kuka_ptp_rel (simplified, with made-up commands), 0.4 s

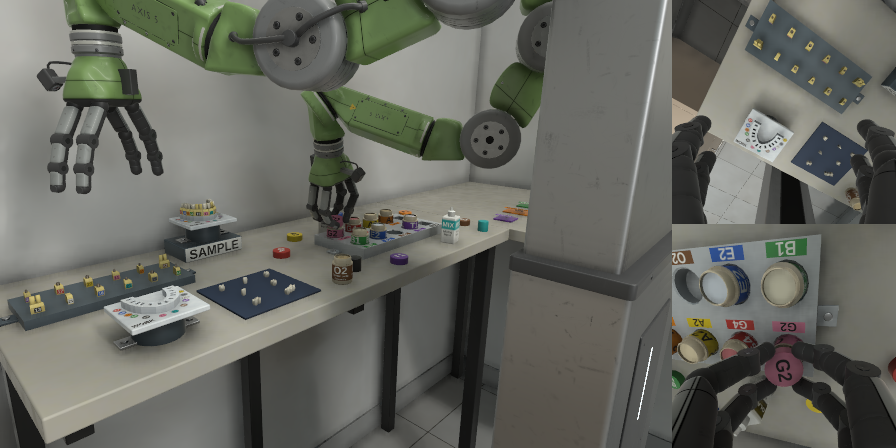R joints -26 -9 23 93 113 135 61, 430 -103 62, 13 -24 -96, 2 97 -24, 14, tips 19 -15 146, 18 15 146, -18 15 146, -18 -15 146. L joints 26 -34 90 59 115 154 -150, 402 352 207, -1 0 -100, 52 -85 0, 126, tips 18 74 147, 18 -74 147, -18 -74 147, -18 74 147. Torso joints 831. Base. Camera -251 579 304, 68 -69 -26, -71 -71 1

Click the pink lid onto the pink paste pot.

R: GRIP(0.0)
R: SET_middle({middle_x 0.0, middle_y -1.5, middle_z -0.2})
R: SET_ring({ring_x 0.0, ring_y 0.8, ring_z -1.0})
